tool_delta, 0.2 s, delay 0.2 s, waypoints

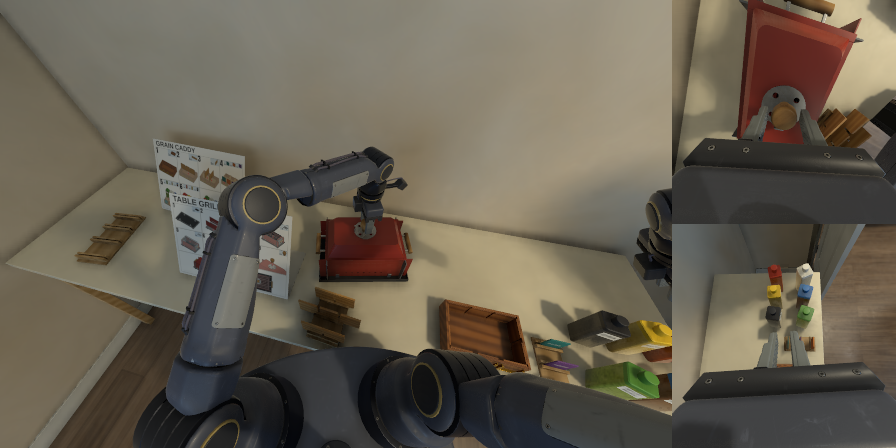R 587 393 176, 61 79 -10, -15 0 -99, 17. L 94 576 472, 0 100 0, 17 0 -99, 45. Base. Camera 790, 0 77 63, 100 0 0

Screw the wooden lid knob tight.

R500500499500500500500 L500499500500500501455 B500500500
